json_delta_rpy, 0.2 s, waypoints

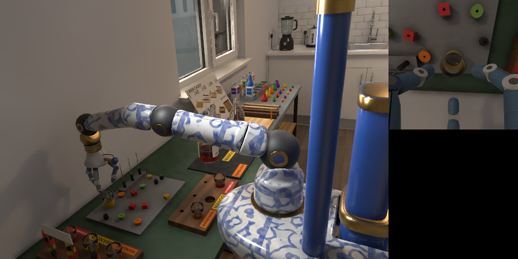R 706 92 117, 0 -1 -100, 45 89 -1, 61, tips 0 -39 147, 33 19 147, -33 20 146. Base. Camera -103 709 707, 48 -79 -39, -87 -48 -9

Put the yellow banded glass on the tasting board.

{"arm": {"position": {"x": -2.0, "y": 0.7, "z": -16.3}, "rotation": {"roll": 0.0, "pitch": -0.1, "yaw": 0.0}, "thumb": {"thumb_x": 0.0, "thumb_y": 0.4, "thumb_z": -0.1}, "index": {"index_x": 0.3, "index_y": 0.3, "index_z": -0.1}, "middle": {"middle_x": 0.0, "middle_y": -0.3, "middle_z": -0.1}}, "base": {"forward": 0.2, "left": 0.1, "turn_left": 0.0}}
